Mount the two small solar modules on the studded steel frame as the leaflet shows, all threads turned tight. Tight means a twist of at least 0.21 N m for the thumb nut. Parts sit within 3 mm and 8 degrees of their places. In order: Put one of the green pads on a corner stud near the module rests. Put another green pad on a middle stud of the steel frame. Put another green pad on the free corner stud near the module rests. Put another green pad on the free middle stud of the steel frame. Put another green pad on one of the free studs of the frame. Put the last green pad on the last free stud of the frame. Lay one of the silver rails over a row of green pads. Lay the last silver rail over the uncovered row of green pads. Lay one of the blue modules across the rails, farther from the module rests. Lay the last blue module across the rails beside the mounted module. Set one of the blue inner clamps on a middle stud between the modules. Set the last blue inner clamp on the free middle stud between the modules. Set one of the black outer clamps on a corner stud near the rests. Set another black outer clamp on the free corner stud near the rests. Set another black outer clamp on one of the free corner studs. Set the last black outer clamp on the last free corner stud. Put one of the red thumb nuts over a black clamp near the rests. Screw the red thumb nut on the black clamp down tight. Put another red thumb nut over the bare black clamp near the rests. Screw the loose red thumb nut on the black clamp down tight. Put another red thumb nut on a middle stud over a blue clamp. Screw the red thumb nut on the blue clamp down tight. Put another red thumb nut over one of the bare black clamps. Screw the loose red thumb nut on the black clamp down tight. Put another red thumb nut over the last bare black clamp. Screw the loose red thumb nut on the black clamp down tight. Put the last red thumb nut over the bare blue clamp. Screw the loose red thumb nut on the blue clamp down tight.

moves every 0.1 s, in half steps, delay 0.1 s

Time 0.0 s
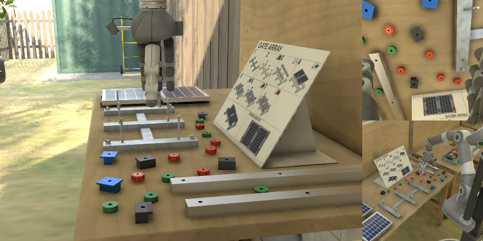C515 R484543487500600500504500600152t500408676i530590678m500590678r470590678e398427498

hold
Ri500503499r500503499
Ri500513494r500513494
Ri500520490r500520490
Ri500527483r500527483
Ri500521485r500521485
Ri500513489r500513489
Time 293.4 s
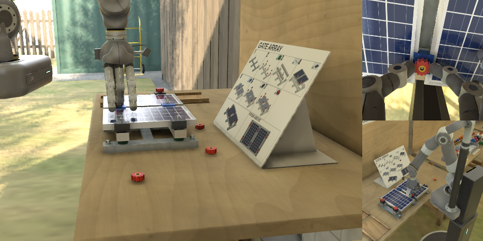C515 R453564565500600500512500401021t500476676i530595677m500520678r470599675e401412547

R498500500500606500500m500489497r500499500e483506528
R498500500498594500500t500503499m500495498
R498498502498574500500t500500499m500501500r500501500
R500498500500530500500t500498500m500502500r500501500
R500498498500478500500t500497500m500503500
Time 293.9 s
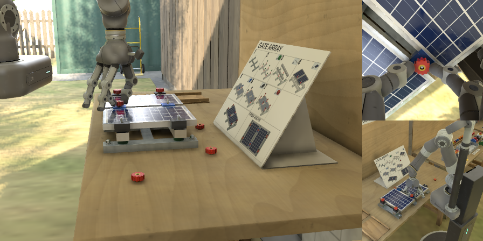C515 R453563566500600500434500425023t500474676i530595677m500521678r470599675e397413554

R500498498500434500500t500496500m500504500
R502500500500404500500t500495500i500510495m500506500r500508495
R502500500500392500500i500517491r500514491
R502500500500390500500t500499500i500521487r500515490
R500500500500390500500i500518487r500515489
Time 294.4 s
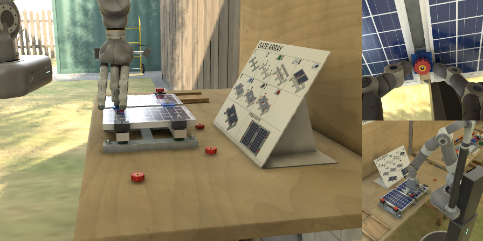C515 R453563565500600500505500400035t500469676i530607670m500528678r470609669e400412549

R500500500500392500500r500512491
R500498500500394500500i500508493r500509493
R500498500500396502500
R500500500500396502500
R502500500502394500500
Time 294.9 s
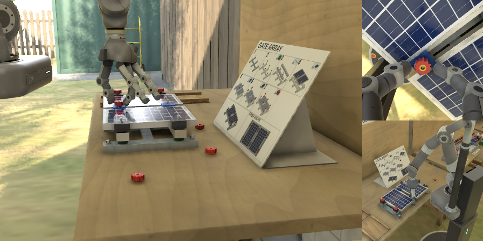C515 R453563566500600499589500454035t500469676i530623658m500528678r470624657e403412544

R500500500502394500500i500501499
R500500500500396500500r500500499
R500500500500396500500
R500500500500394500500r500501499
R500500500500394500500t500505500m500495500
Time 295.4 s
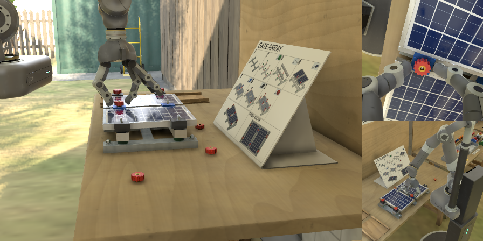C515 R453563566500600500586500552035t500469676i530624657m500528678r470624657e405411540

R500500500500396500500t500510500
R500500500500400500500t500505500m500495500
R498500500500416500500t500505500m500495500
R500500500500436500500t500499500m500495500
R502500502500466500500t500502499i500500501m500498499
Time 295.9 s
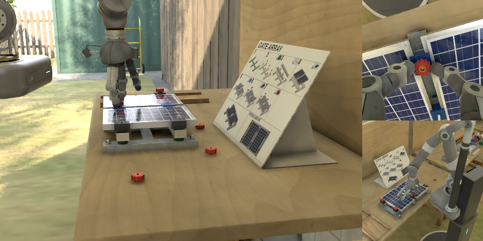C515 R453563566500600500512500599024t500475676i530625657m500522678r470625657e407411537

R502500502500490500500t500506498i500497503m500495498r500496503
R500500500t500509497i500493506m500491496r500493506
Rt500507498i500493506m500494498r500493506
R500500500500506500500t500505498i500492506m500496498r500492506
R500500500500526500500t500509497i500492506m500490497r500492506
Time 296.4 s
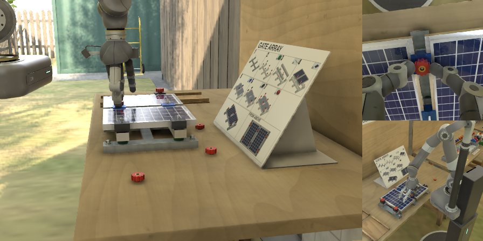C515 R453563566500600500502500600022t500475676i530618662m500521677r470618662e408411536

R500502500500550500500t500512496i500492506m500484494r500492506
R502502500500576500500t500514495i500492505m500482493r500492505e494500517
R502500500500596500500t500517494i500492505m500477491r500492505
R500500500500602500500t500519492i500492505m500473488r500492505
R502500500500604500500t500522491i500492505m500470486r500492504
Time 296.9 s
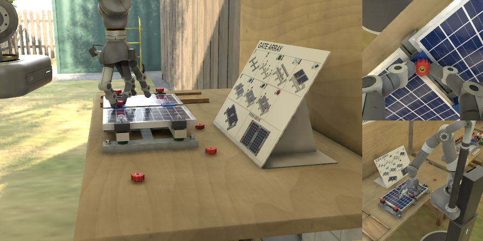C515 R453564566500600500563500577020t500477675i530606671m500520677r470606671e406411539

R500500500500604500500t500524489i500493504m500466483
R500500498500604500500t500525489i500496502m500465482r500496502
R500500498500602500500r500495502
R500500498500602500500i500498500
R500500498500604500500
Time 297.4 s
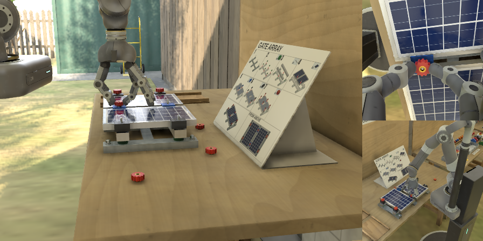C515 R453564566500600500599500489019t500477675i530598675m500520677r470596676e405412543

R500502498500606500500i500497501
R498502498500608500500
R498502498500608500500
R498502498500610500500
R498502498500610500500e487506527
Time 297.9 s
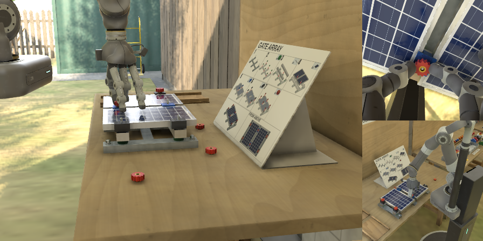C515 R453564566500600500541500409019t500477675i530595676m500520677r470595676e402412546

R498502498500606500500
R498502500500590500500
R498502500500568500500
R498502500500540502500
R498502500500516502500
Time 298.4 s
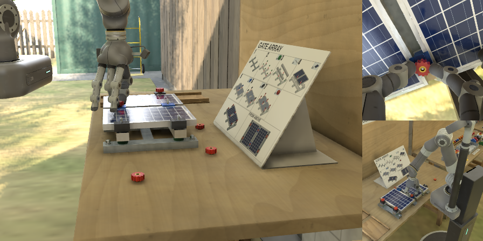C515 R453564566500600500463500407020t500477675i530595676m500520677r470595676e399413552

hold
hold
R496500500t500514495m500479492
R496498498t500501500m500498500
R498498498t500499500m500501500
R498496500t500498500m500502500
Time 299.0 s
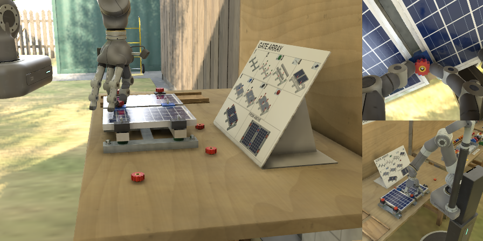C515 R453564565500600500460500408023t500475676i530595676m500522678r470595676e399413552

R500482498t500498499m500503499
R501466492500494500500t500501499m500499499
R506454466500472500500t500496500i500509496m500505500r500509496
R513452437500450500500t500495500i500519490m500505501r500517491
R517470421500438500500i500519489m500505501r500517490
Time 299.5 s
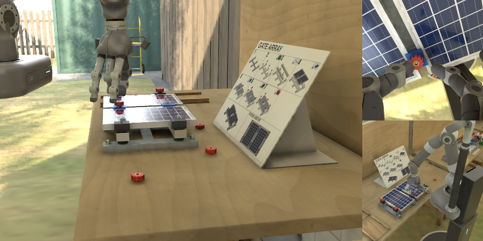C515 R454555560500600500473500404029t500472675i530600674m500525677r470600674e395410544

R517490417500434500500i500517488r500516489
R517500417498434500500r500514490
R517502419498436500500i500508493m500501500r500510492
R517504421498436500500i500505495r500506495
R517504421498436500500
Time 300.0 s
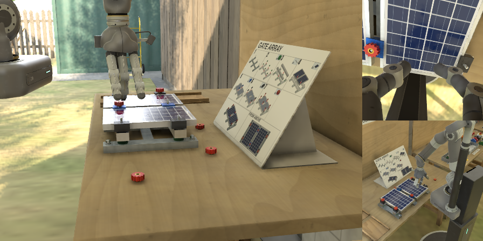C515 R459553538500600501535501406037t500469675i530622660m500529678r470622660e395408532

R517506425498440500500i500502498
R514510427498442500500r500505496
R514510427498440500500
R516512427500440500500i500501500r500503497
R516514427500442500500
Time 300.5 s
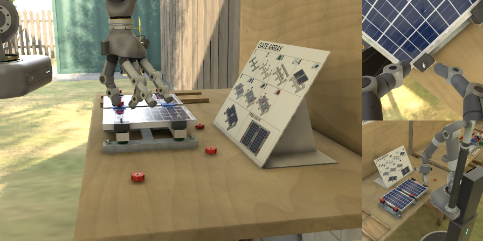C515 R463555517500600500581500441037t500469675i530624657m500529678r470624657e401409531

R517516425498440500500
R515516425498438500500
R515518423498438500500
R515520421500438500500
R517522419500436498500e548518469
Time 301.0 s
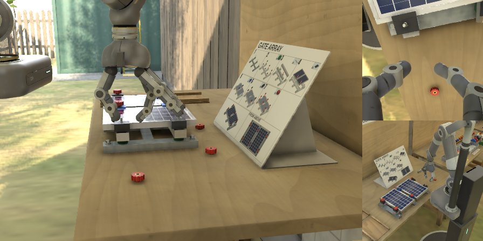C515 R468560496499600500600501496037t500469675i530625657m500529678r470625657e414412527

R517522417500432498500
R518524415498430500500
R518526409498428500500
R519528406500426498500
R515524421500438498500
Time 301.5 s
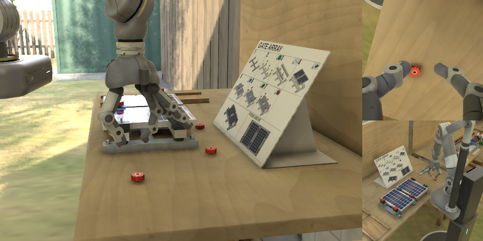C515 R473567472499600500581500559037t500469675i530625657m500529678r470625657e427419514

R510516449498458500500
R505506476498478500500
R503502494
R500500498
hold
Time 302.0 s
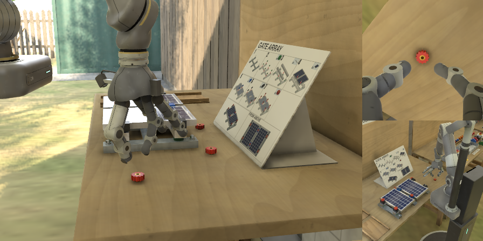C515 R475570462500600500561500579037t500469675i530625657m500529678r470625657e431423504

hold
R500508500500496498500
R500522498500490498500
R500538498500488500500
R502550500500490500500
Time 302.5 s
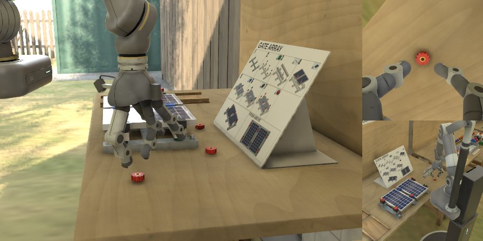C515 R475573462500600500557500582037t500469675i530625657m500529678r470625657e432424502

R502546500500494500500
R500532500
R500516500
hold
R500500500
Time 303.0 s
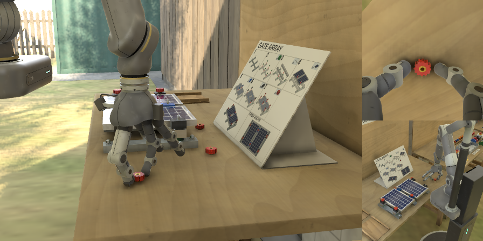C515 R475583462500600500554500584037t500469675i530625657m500529678r470625657e438429498

Rt500505500m500495500
Rm500497500
Rt500502500i500498501m500495499r500497503
Rt500504499i500494505m500493498r500493506
Rt500499501i500498502m500500501r500498501
Rt500503501i500503498m500498501r500502498
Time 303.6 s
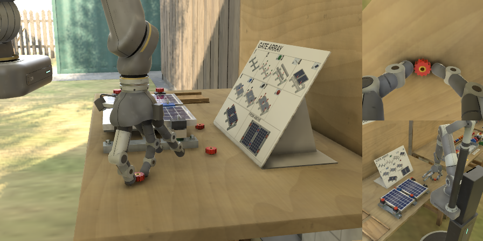C515 R475583462500600500554500584027t500473675i530622659m500523677r470622659e438429498

Rt500503501m500497501
Rt500504500m500495500
Rt500502500m500499500
Rt500503499i500499500m500496498r500498502
Rt500505498i500495504m500493497r500493506
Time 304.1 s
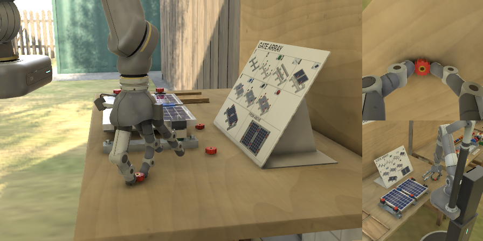C515 R475582462500600500554500584024t500475676i530624658m500522678r470624657e438429498

Ri500493506r500493506
Rt500505498i500495504m500493498r500492506
Ri500496503r500492506
Rt500505499r500492506
Ri500497502r500492505
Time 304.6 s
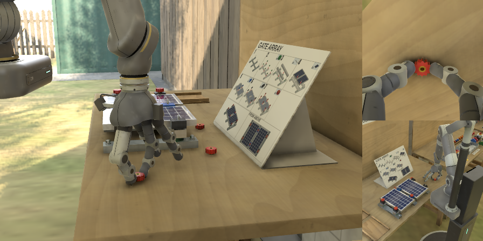C515 R475583462500600500554500584022t500476675i530614666m500521678r470615665e438429498

Rr500493505
R500498500i500497502r500494503
R500492500i500497502r500495503
R500482500
R500464502500498500500i500498501r500497502
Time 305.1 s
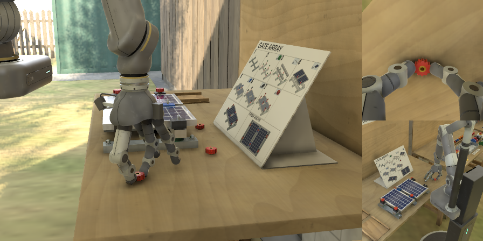C515 R475582462500600500554500584022t500476676i530610669m500521678r470604672e438429498

R497444512500488500500
R490428539500460500500i500498501r500499500e443454540
R480424568500432500500i500497502
R476430586500414500500
R475442594500404502500r500499500
